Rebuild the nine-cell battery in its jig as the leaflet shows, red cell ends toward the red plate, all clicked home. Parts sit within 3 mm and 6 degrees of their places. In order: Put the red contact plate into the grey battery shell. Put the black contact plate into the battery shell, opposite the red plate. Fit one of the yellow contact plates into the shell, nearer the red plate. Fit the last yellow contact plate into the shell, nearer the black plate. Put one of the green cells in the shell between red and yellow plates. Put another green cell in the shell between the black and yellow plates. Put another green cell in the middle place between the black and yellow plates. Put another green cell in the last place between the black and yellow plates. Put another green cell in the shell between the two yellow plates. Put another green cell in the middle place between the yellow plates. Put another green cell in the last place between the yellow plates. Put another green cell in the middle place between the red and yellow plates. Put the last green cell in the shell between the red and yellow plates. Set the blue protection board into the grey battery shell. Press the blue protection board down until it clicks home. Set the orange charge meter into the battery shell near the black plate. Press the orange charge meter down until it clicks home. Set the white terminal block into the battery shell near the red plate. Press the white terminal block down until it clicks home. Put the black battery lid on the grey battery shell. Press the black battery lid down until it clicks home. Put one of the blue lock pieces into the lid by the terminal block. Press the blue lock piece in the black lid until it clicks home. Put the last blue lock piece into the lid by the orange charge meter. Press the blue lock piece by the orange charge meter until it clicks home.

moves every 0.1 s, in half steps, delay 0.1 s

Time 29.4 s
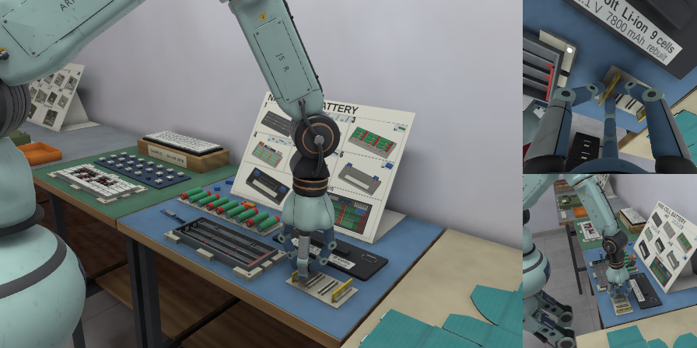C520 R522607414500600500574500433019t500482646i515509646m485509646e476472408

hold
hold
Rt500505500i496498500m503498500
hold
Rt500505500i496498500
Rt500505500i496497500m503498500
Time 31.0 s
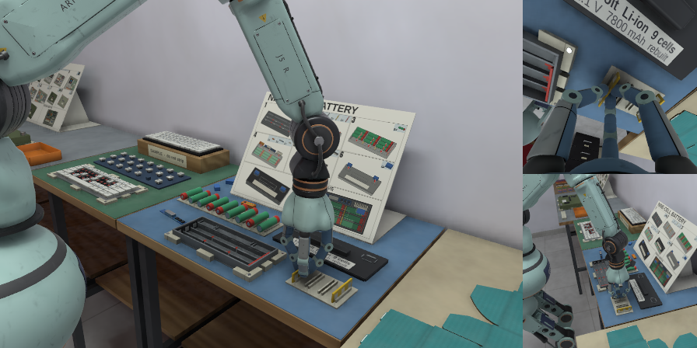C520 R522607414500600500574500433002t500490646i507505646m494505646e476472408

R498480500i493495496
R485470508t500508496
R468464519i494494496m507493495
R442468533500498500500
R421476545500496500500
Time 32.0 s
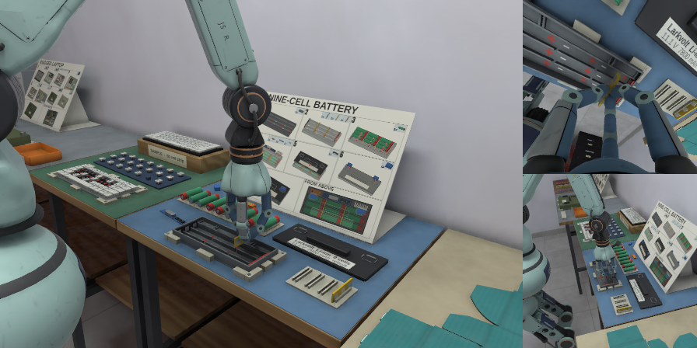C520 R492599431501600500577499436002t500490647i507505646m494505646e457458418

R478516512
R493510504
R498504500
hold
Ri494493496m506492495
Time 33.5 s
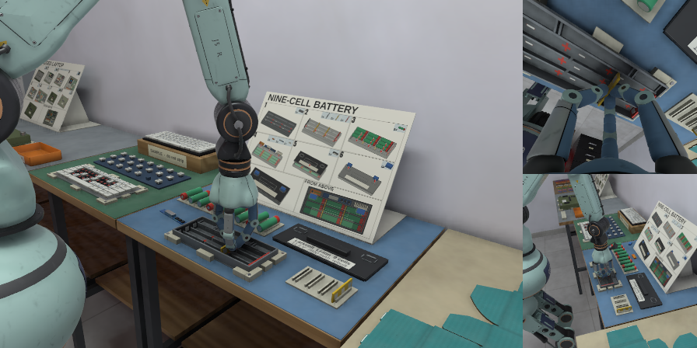C520 R489605432499600503577503437001t500489646i506504646m493504646e461462420

R500506500
R500508500
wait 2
R500502500i497494497
R500498500
R500496500
R502494500
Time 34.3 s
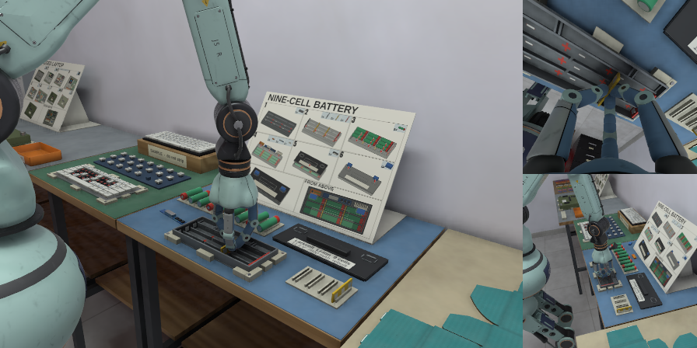C520 R489605432498600503577503437001t500489646i506504646m493504646e461462420

R500494500
hold
R500500500
hold
hold
R501500498500498502500
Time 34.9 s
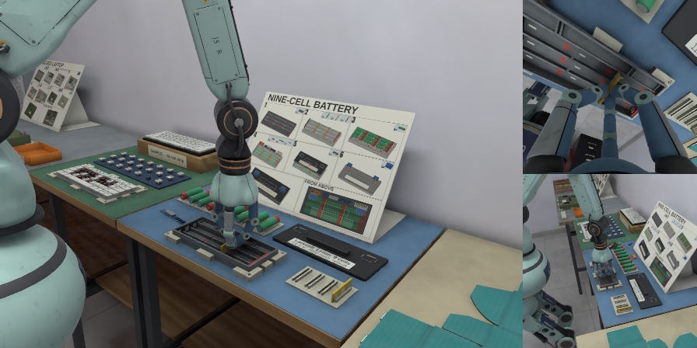C520 R489604432499600503577503437001t500489646i507504646m493504646e460461420

R503500497499496504500
R502502500
R502506500
R500508500
R500508500
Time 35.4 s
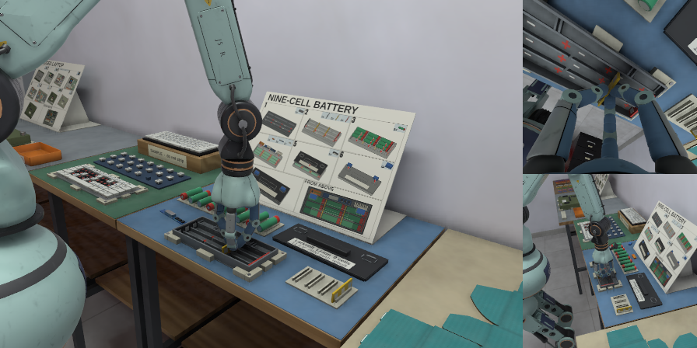C520 R489605432497600502579504438001t500489646i506504646m493504646e462462420

R500506500t499509496i498493497m505493496
R500508500
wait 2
R500502500
R500500500
R500496500
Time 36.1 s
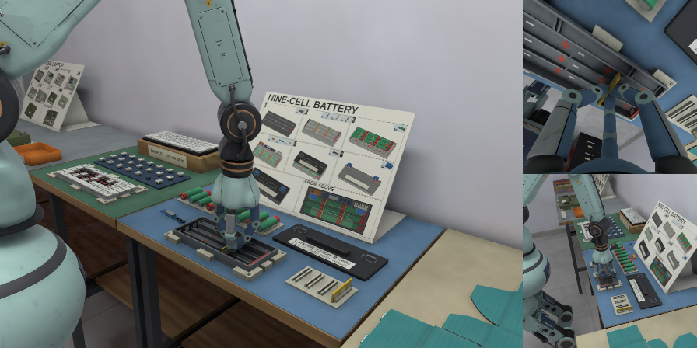C520 R489605432497600502579504438001t500489647i507504646m493504646e462462420

R500494500
R500496500t500509496i492496495m509495495
R500498500
hold
hold
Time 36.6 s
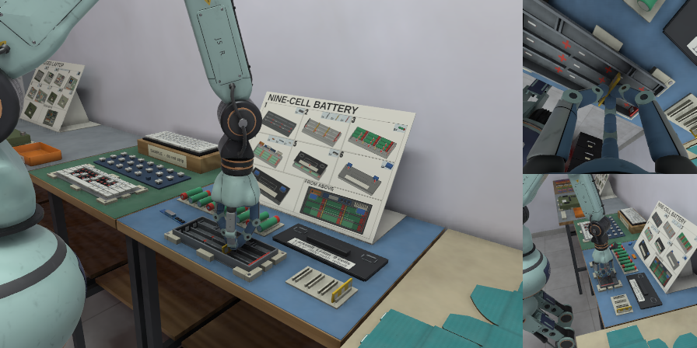C520 R489605432497600502579504438001t500490647i506505646m494505646e461461420

R499498502500500502500
R497498503503500503500
R499502502
R500508500500500502500
R500508500
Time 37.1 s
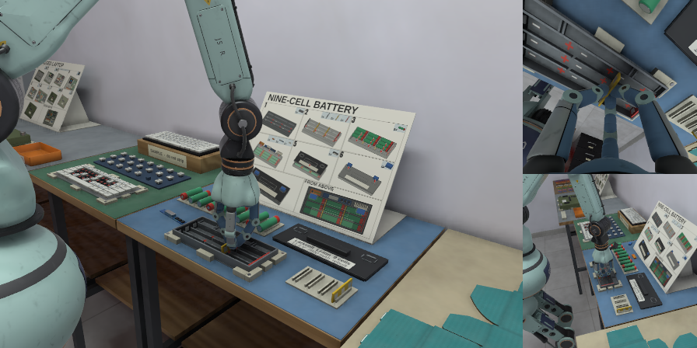C520 R489605432495600503578506438001t500490647i506505646m494505646e462462420

R500508500
R500506500
R500504500
R500504500
hold
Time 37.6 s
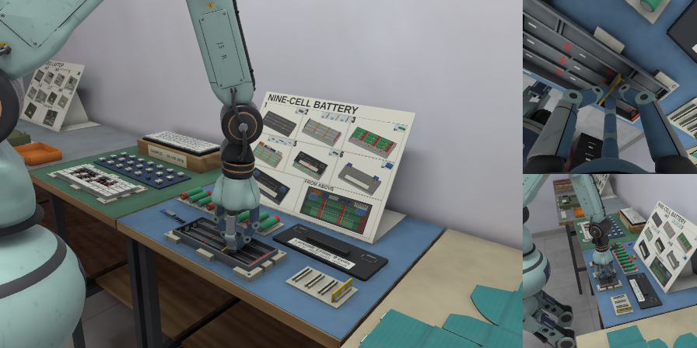C520 R489606432495600503578506438001t500490647i506505645m494505646e463463420

hold
Rt500506497i495495497m506495496
Rt500502499i498498499m502498499
Rt500499500i501501500m499501500
Rt500497500i503502500m497502500
Rt500496500i503502500m497502500
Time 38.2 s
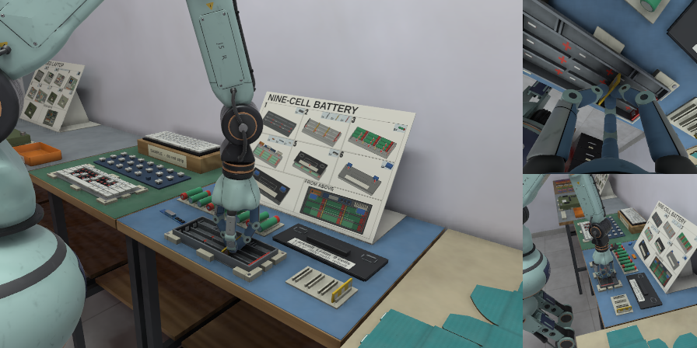C520 R489606432495600503578506438004t500488647i507506646m493506647e463463420

hold
Rt500499500i502501500m497501500
Ri503500501m497501500
hold
Rm498500500
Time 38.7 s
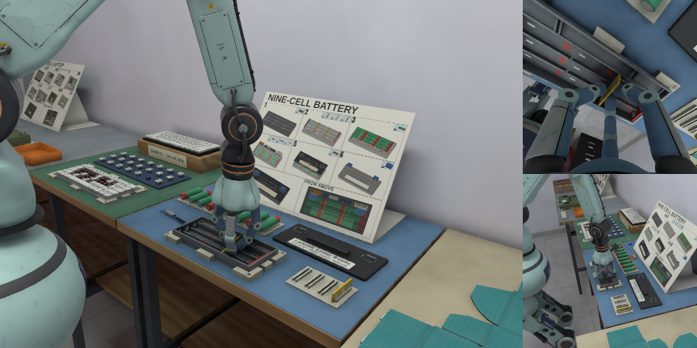C520 R489607432495600503578506438011t500486647i510507646m489507646e463463420

Ri502500500
hold
hold
R500482500t500495500i505503500m495503500
R500466502
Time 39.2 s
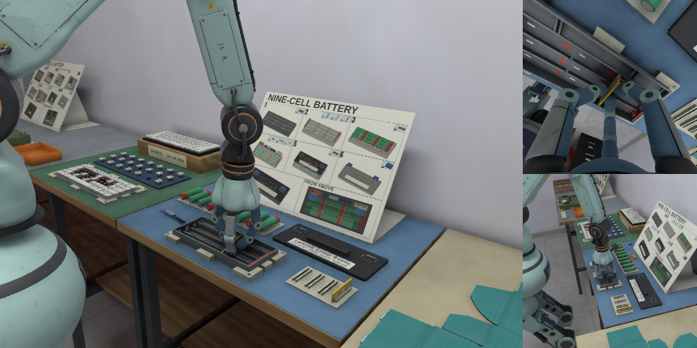C520 R489606432494600503578506438013t500486647i513507646m487507646e463463420

R503464505499502496500
R509472510497502495500t500498500
R514488515496502493500
R515504517496504493500
R509508512499502494500
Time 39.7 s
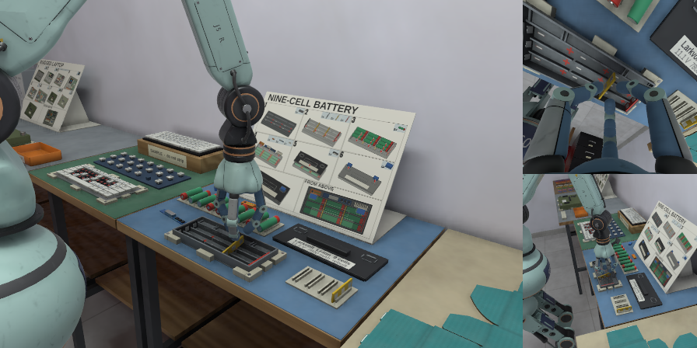C520 R491600435500600501577501436024t500480647i517510646m483510646e458459420

hold
R500500500
hold
hold
R500506500
R500512500
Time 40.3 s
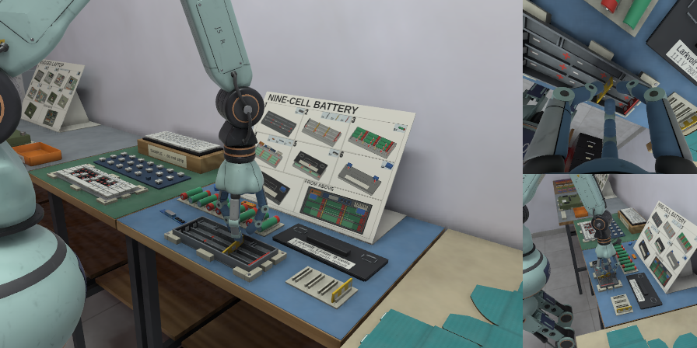C520 R492600436501600501577500436024t500480647i517510646m483510646e458459421

R500516500
R500516500
R500514500
R500508502
R500504502
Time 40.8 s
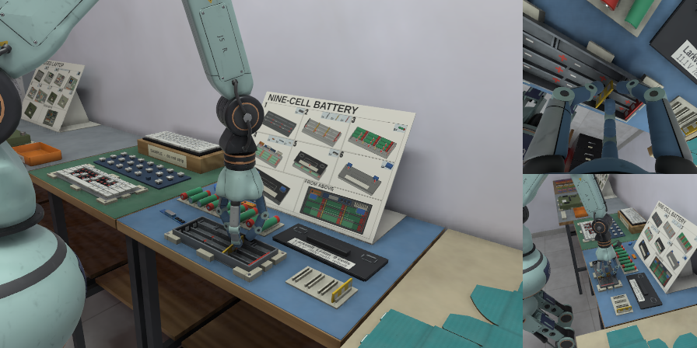C520 R492604436501600501577500436024t500480647i517510646m483510646e460462422

hold
hold
hold
Rt500505500i496498500m504498500
hold
Rt500505500m504498500
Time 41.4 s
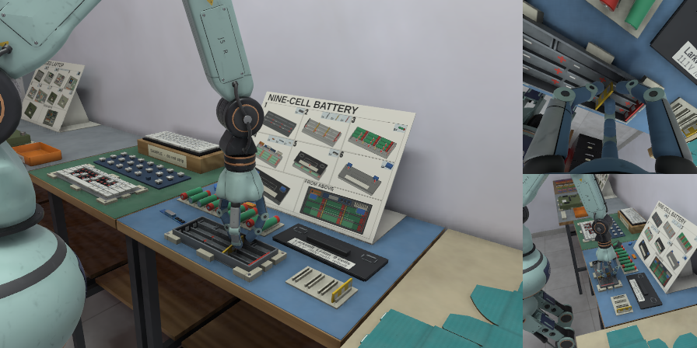C520 R492604436501600501577500436018t500484647i515509646m485509647e460462422

Rt500505500i496498500m504497500
Rt500505500i496498500m504497500
Rt500505500i496498500m504497500
Rt500506500i496498500m505497500
Rt500500499i500499500m503499500
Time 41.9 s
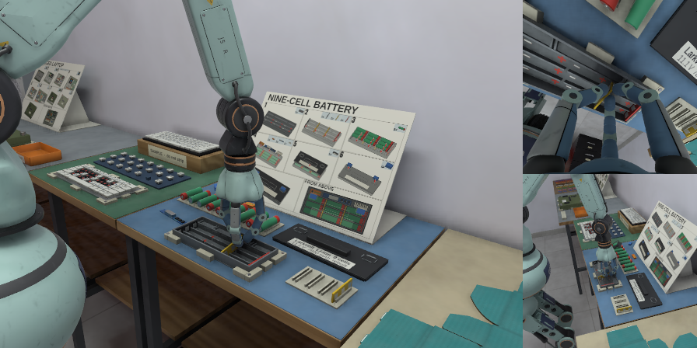C520 R492604436501600501577500436008t500489647i511507647m489506647e460462422

Rt500504497i496497497m504497497
Rt500507496i492494495m508495495
Rt500509495i491494494m508494494
Ri493495496
R500498500t500508496m505495496
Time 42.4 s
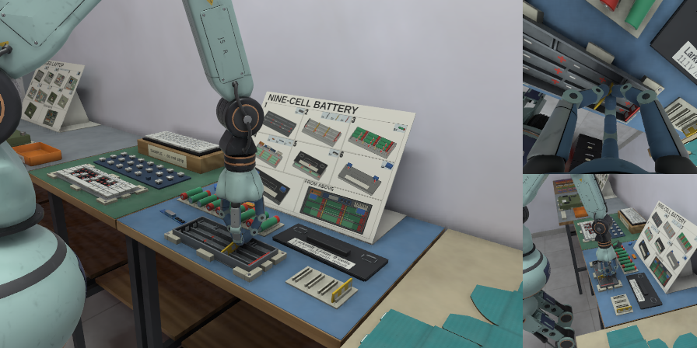C520 R492604436501600501577500436002t500490646i508506645m493505645e460462422

R500492500i495494497
R500486500m504494497
R500480500
R500480500
R500484500
